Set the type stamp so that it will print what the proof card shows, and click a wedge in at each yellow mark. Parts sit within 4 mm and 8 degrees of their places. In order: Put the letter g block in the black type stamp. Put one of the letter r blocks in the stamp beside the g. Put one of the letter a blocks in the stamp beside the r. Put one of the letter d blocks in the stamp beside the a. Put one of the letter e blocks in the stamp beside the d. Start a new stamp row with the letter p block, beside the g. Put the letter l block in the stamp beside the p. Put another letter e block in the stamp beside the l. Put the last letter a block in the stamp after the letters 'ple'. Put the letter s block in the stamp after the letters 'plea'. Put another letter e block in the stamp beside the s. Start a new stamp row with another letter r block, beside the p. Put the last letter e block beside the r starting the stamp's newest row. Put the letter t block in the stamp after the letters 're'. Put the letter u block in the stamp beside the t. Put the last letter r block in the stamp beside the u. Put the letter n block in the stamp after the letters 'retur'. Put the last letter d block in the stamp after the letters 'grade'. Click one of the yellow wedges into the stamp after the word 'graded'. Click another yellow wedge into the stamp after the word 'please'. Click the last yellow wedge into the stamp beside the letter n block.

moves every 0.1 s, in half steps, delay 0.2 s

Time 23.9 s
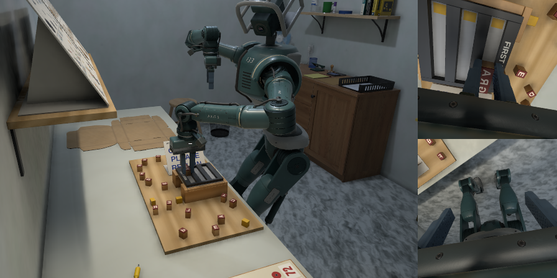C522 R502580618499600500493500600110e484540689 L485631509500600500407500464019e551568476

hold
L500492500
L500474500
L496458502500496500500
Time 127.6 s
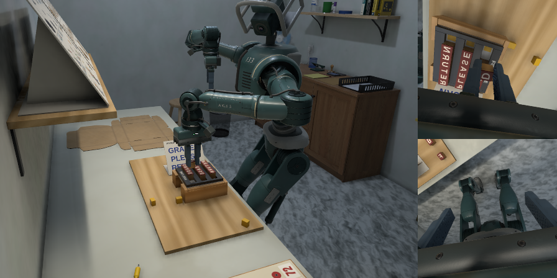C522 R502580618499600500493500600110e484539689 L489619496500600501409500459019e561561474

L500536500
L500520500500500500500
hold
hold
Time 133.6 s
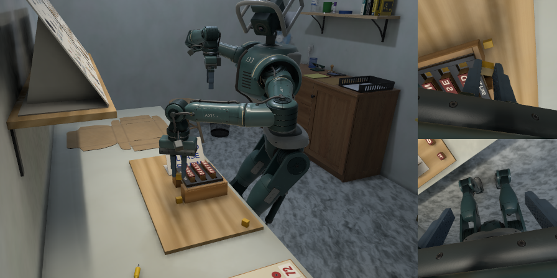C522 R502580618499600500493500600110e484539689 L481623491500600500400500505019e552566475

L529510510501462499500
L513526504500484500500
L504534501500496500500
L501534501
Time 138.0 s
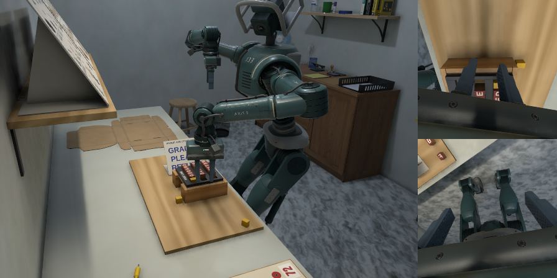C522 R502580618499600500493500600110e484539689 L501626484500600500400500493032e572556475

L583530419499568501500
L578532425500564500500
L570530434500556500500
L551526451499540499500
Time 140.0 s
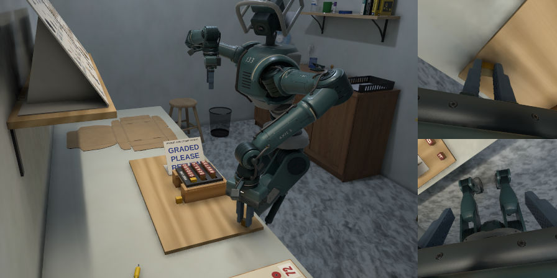C522 R502580618499600500493500600110e484539689 L528644457501600500423500563019e587547479

L458454557500458500500
L450448568500448500500
L443448576500442500500e490514493
L443452578501440501500
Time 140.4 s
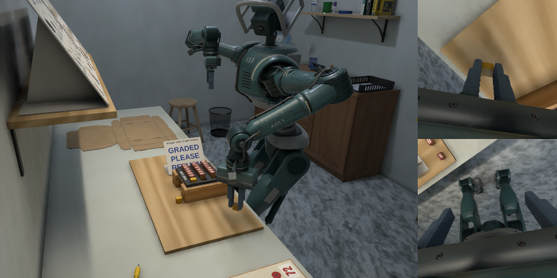C522 R502580618499600500493500600110e484539689 L521635467501600500409500542019e587546479

L443458578501440501500
L445468577501440499500
L446478573501442499500
L454494561500452500500
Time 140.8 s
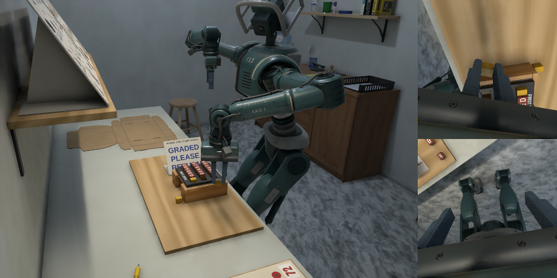C522 R502580618499600500493500600110e484539689 L509624484500600500400500498019e582550477

L465508547501464501500
L480524528501478501500
L492530512500490500500
L499522504
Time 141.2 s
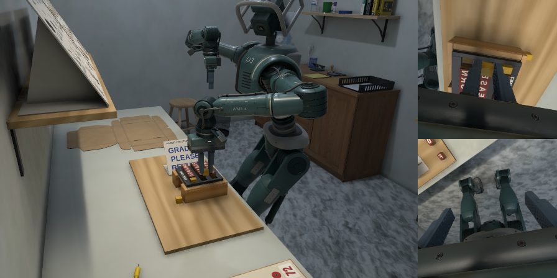C522 R502580618499600500493500600110e484539689 L500624496500600500406501466019e571556475

hold
L500500500
hold
hold
L499502504
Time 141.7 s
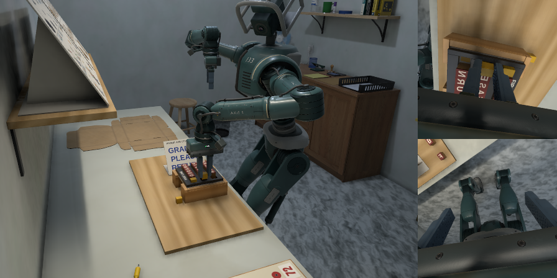C522 R502580618499600500493500600110e484539689 L499628497501600500407501464019e569558474

L496504507501498501500
L497504506
L500504503500500500500
L500506500
L500510500
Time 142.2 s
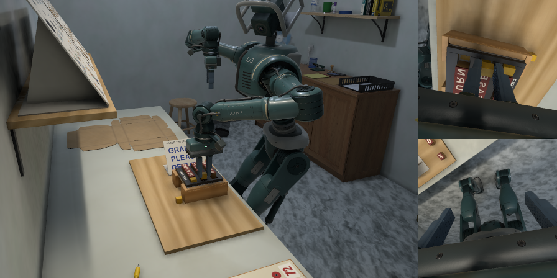C522 R502580618499600500493500600110e484539689 L499628498500600501407500463019e569558474

L500512500
L500512500
hold
hold
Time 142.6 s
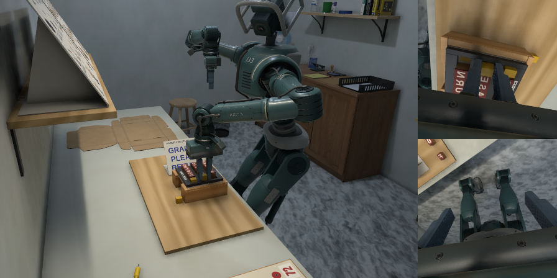C522 R502580618499600500493500600110e484539689 L499630498500600500407501463019e568558474

hold
L500506500
L500514500
L500520500
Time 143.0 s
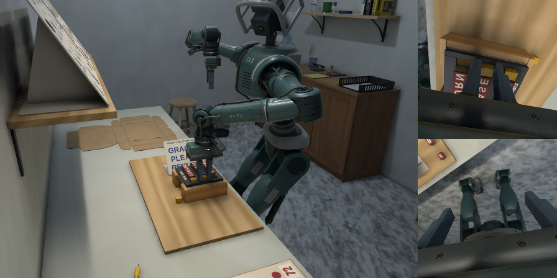C522 R502580618499600500493500600110e484539689 L499631498500600500407500463019e568558474

L500526500
L500530500
L499530501
L499532501
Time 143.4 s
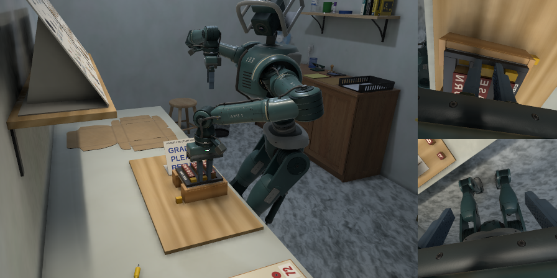C522 R503580618499600500493500600110e484539689 L499632498500600500407500463019e568558474

hold
hold
L499514501
L499502501501500499510
L499500501501500499508
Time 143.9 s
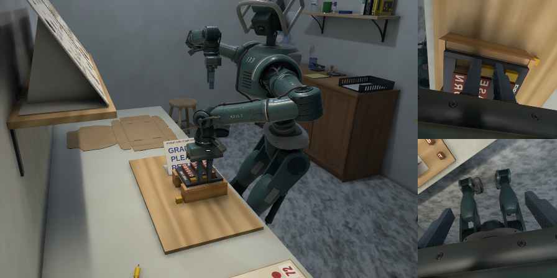C522 R503580618499600500493500600110e484540689 L499632498500600500407500463019e568559474

hold
hold
L501496499
L501478499
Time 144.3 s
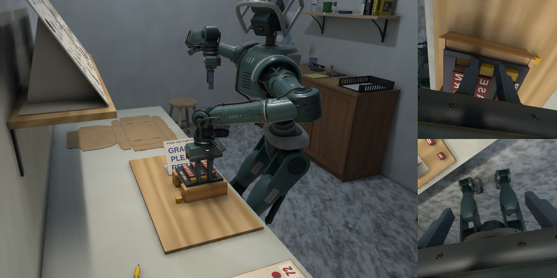C522 R502580618499600500493500600110e484540689 L499632498501600501407501463027e567559474

L499460499499504501500
L494454497499514501500
L487456493500528500500
L474464487501554499500
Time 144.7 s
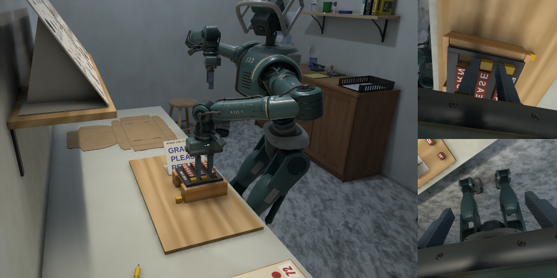C522 R502580618499600500493500600110e484539689 L498626498500600500406500466027e569558474

L463472482500582500500
L455482478500598500500
L451492473500608500500
L451506473500610500500
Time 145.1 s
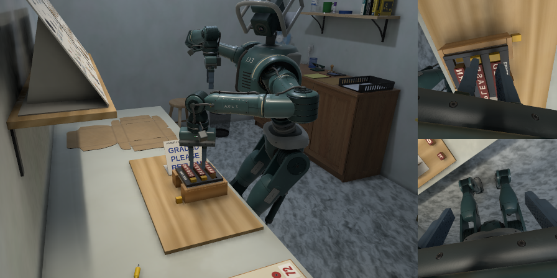C522 R502580618499600500493500600110e484539689 L492618495500600501401500513027e565559474

L452518475499606501500
L461534480499588501500e465512503
L470548486499568501500
L481558491499540501500
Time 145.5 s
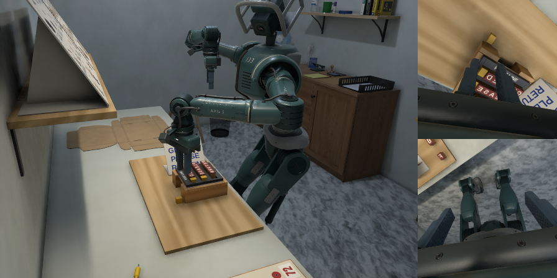C522 R502580618499600500493500600110e484539689 L482621489501600501440500580027e556565475

L494566497500518500500
L499556499
L500544500
L500524500
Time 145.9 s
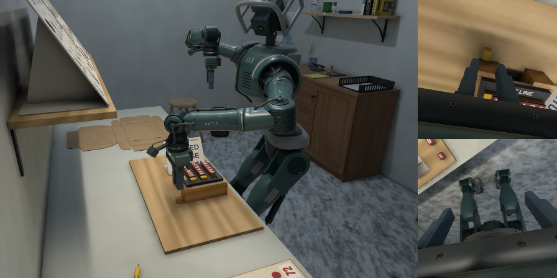C522 R502580618499600500493500600110e484539689 L478634487501600501464500593027e552567476

L500506500
hold
hold
L499524499
L497544497500502500500
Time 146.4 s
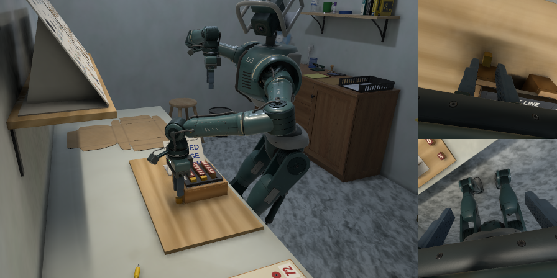C522 R502580618499600500493500600110e484539689 L478638487500600500464500593027e551569476

L497534497
L497512500
L500504500
hold
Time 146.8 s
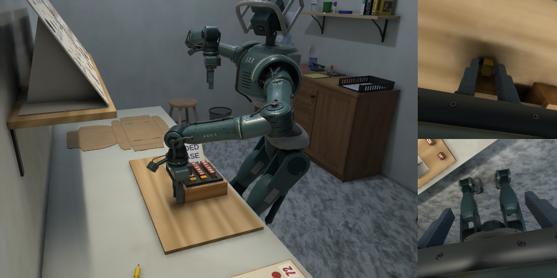C522 R502580618499600500493500600110e484539689 L478644487500600501464500593027e550571476

hold
L500500500500500500480
hold
hold
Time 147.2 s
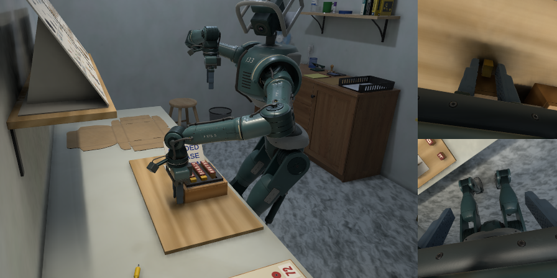C522 R502580618499600500493500600110e484539689 L478645487500600501464500593027e550571476

hold
L499498499
L490494493
L480492489
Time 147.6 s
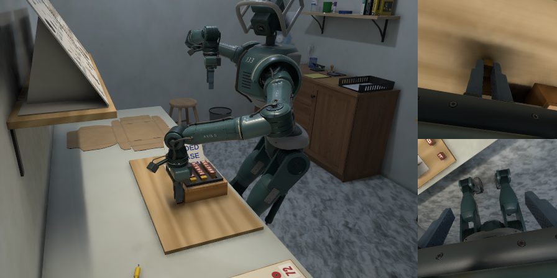C522 R502580618499600500493500600110e484539689 L478645487500600501464500593013e550571476

L474494487
L474498487
L486504492
L494510497
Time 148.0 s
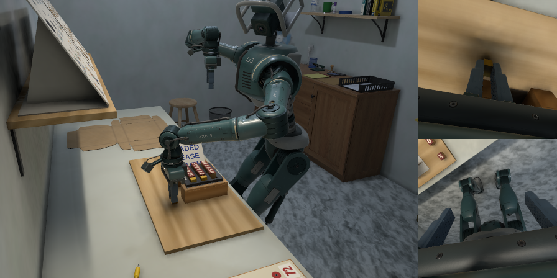C522 R502580618499600500493500600110e484539689 L473643485501600501464500593013e547572477

hold
hold
hold
L501500499500500500511
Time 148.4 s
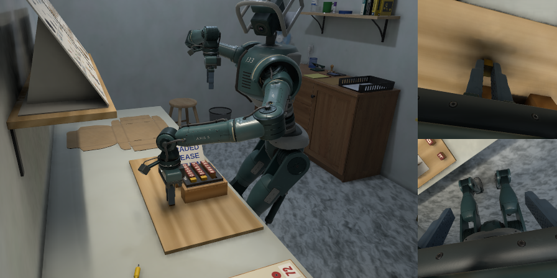C522 R502580618499600500493500600110e484539689 L472645484500600501464500593013e545573478

hold
hold
hold
L500496500500498500500
L500486500500494500500
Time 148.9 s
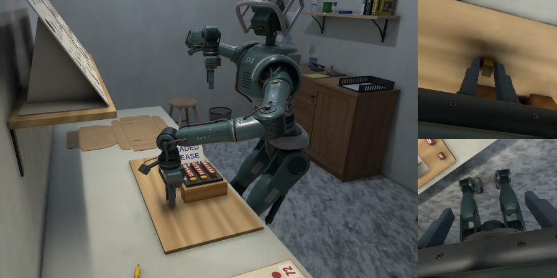C522 R502580618499600500493500600110e484539689 L472645484500600501464500593024e545573478

L500478500500480500500
L500476500500458500500
L500478500500434500500
L501482499500410500500
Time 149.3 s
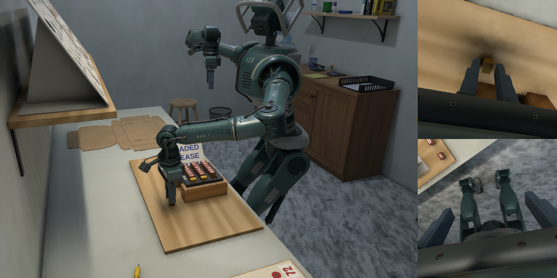C522 R502580618499600500493500600110e484539689 L472642484500600500458500591024e545572477

L501488499500396500508
L501494499500390500500
L501498499500392500500
L500500497500402500500
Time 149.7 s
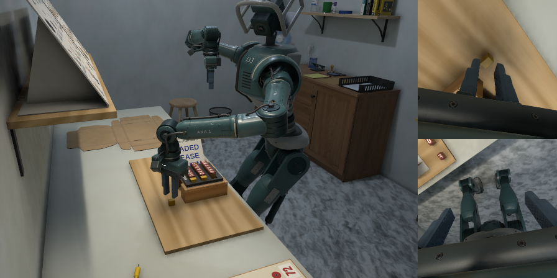C522 R502580618499600500493500600110e484539689 L472638483500600500412500548024e546571477

L501500499500420500500
L501502499501446499500e497496500
L501502499500470500500
L500502500500488500500
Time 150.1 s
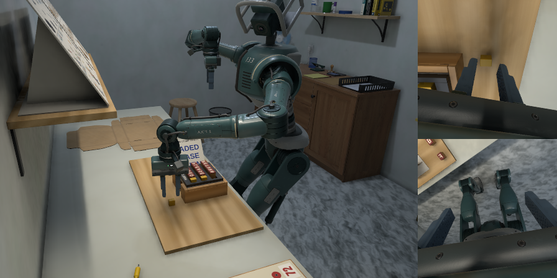C522 R502580618499600500493500600110e484539689 L472638483500600500403500477032e547572477

hold
hold
hold
L501522501
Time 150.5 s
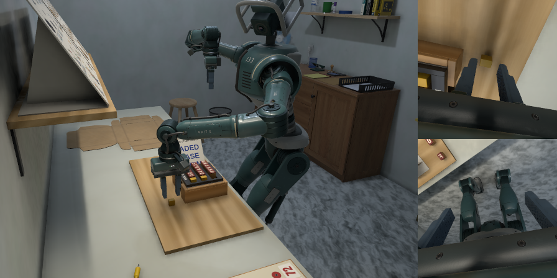C522 R502580618499600500493500600110e484539689 L473638483500600500407501464032e546571477

L503544500
L503534500
L501514501
hold
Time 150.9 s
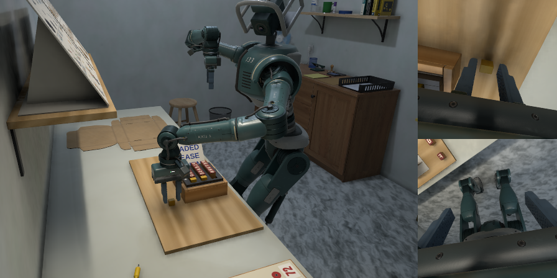C522 R502580618499600500493500600110e484539689 L473644483501600500407501464032e546573477

hold
L500500500500500500478
hold
hold
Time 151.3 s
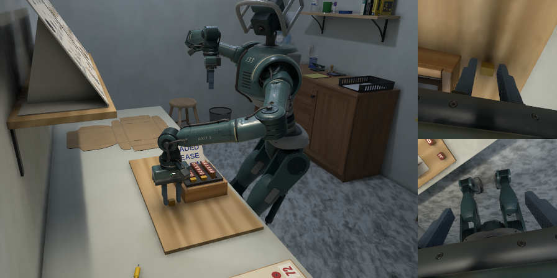C522 R502580618499600500493500600110e484539689 L473645483500600500407501464031e546573477

hold
L500496500
L500482500
L501464501
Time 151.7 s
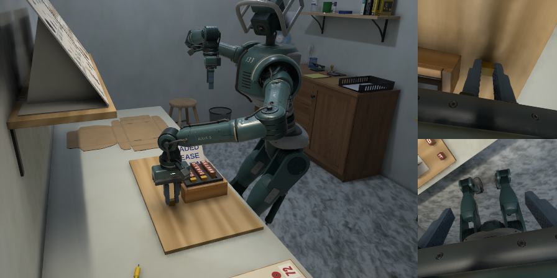C522 R502580618499600500493500600110e484539689 L473645483500600500407501464019e546573477

L509440505
L523422510
L543418521
L562426530
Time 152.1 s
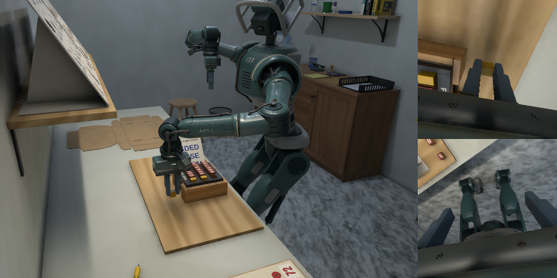C522 R502580618499600500493500600110e484539689 L474634484500600500407500464019e548571477

L575446537
L582470541
L584492542
L582508541
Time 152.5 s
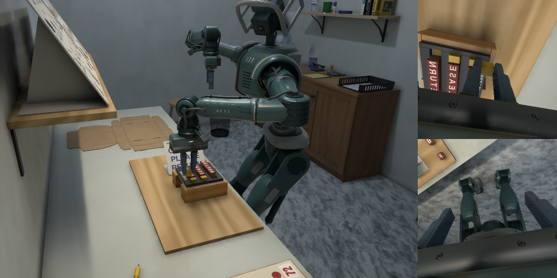C522 R502580618499600500493500600110e484539689 L489620491500600500407500464019e560562474

L569522534
L552530526e536484506
L530534514
L512530505
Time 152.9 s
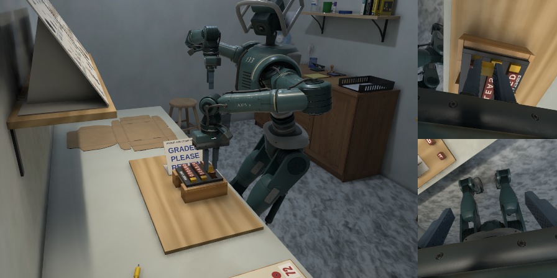C522 R502580618499600500493500600110e484539689 L505623499501600500407501464019e574553475

L504520501
hold
L500500500500498500500
hold
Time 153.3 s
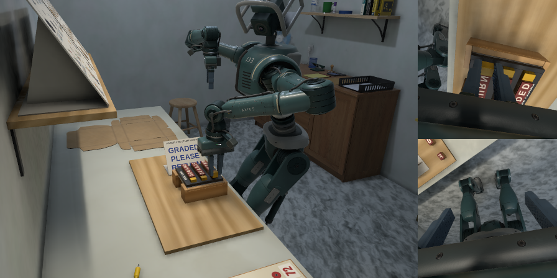C522 R502580618499600500493500600110e484539689 L508628500501600501407501464019e576553476

hold
L497502506
L496504510
L496504507
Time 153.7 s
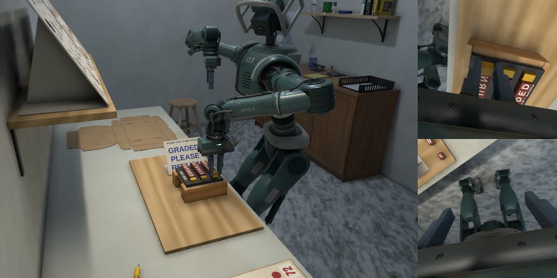C522 R502580618499600500493500600110e484539689 L508628500501600501407501463019e576553476

hold
L500506500
L500510500
L500512500
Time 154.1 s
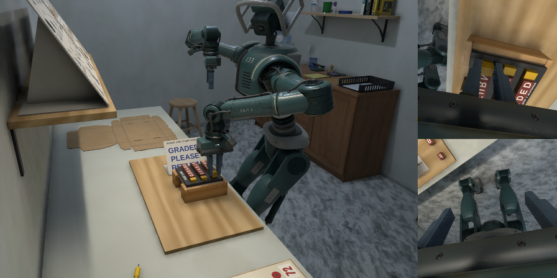C522 R502580618499600500493500600110e484539689 L507629502501600501407501463019e575554475

L500512500
hold
L500502500
hold
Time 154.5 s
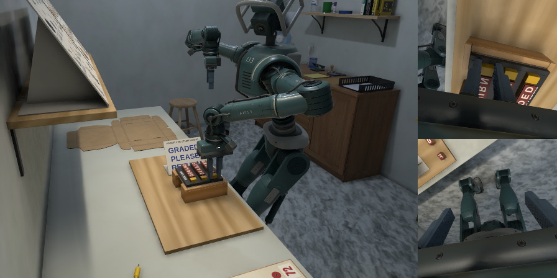C522 R502580618499600500493500600110e484539689 L507631502501600500407501463019e574554475

hold
L500506500
L500514500
L500522500
L500528500
L500530500
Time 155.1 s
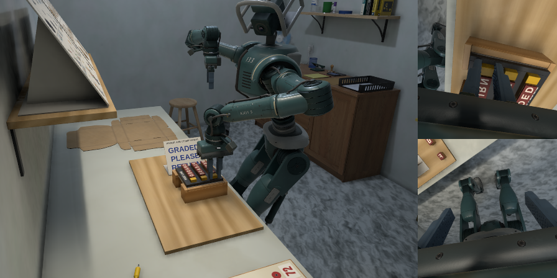C522 R503580618499600500493500600110e484539689 L507631502500600500407500463019e574554475

L500532500
hold
L500530500
hold
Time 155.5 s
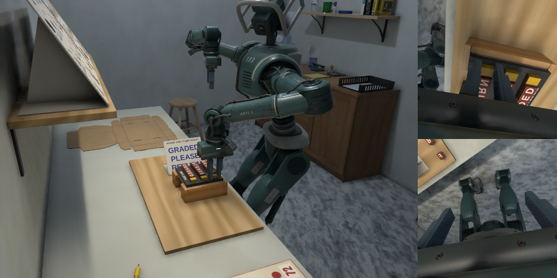C522 R503580618499600500493500600110e484539689 L508632502500600500407500463019e574554475

hold
L500516500
L500504500500500500510
L500500500500500500508
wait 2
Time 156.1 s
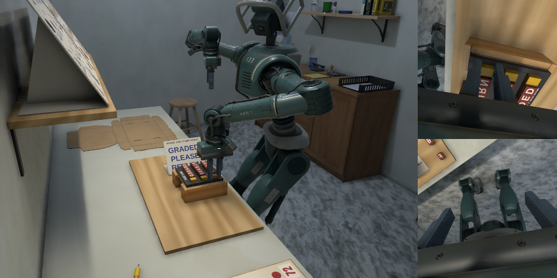C522 R502580618499600500493500600110e484540689 L507632501500600501407500463023e574554475

L500498500
L500484500
L501468499
L511454494
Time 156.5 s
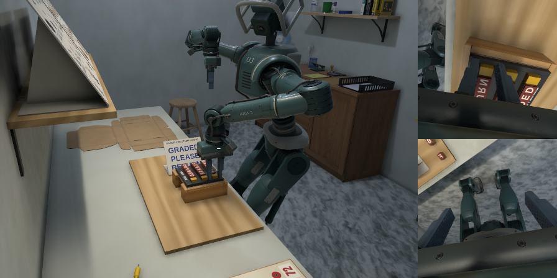C522 R502580618499600500493500600110e484539689 L507632502500600501407501463027e574554475

L528444485
L554438471
L578436460e600454539
L588438456e605460551
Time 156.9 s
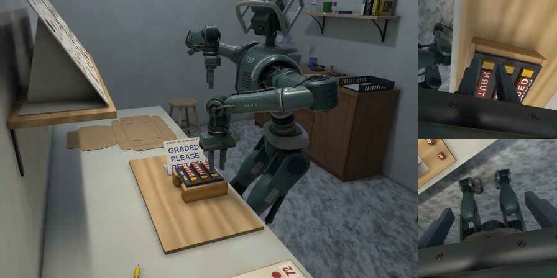C522 R502580618499600500493500600110e484539689 L510622500500600500407500463027e580550477

L583442457
L563452468
L537462480
L517478491
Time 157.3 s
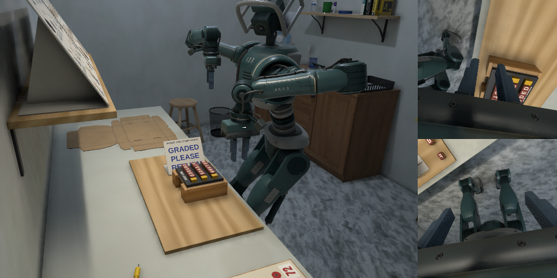C522 R502580618499600500493500600110e484539689 L528608491500600500407500463027e602541487

hold
hold
hold
hold
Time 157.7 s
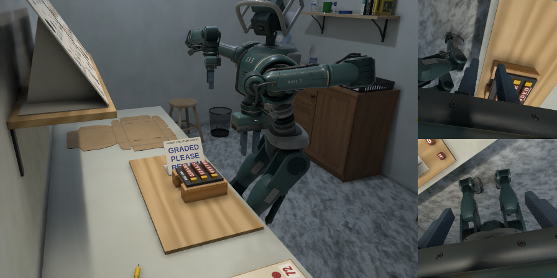C522 R502580618499600500493500600110e484539689 L533603488500600501407500463027e608539492

hold
L500502497
hold
hold
hold
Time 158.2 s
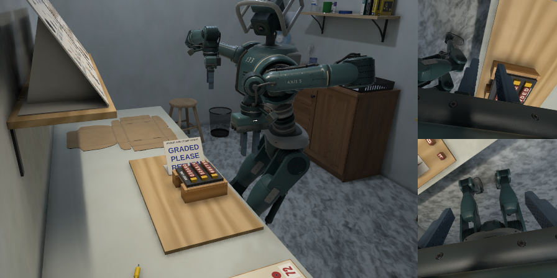C522 R502580618499600500493500600110e484539689 L533603488500600500407500463027e608539491

hold
hold
hold
hold
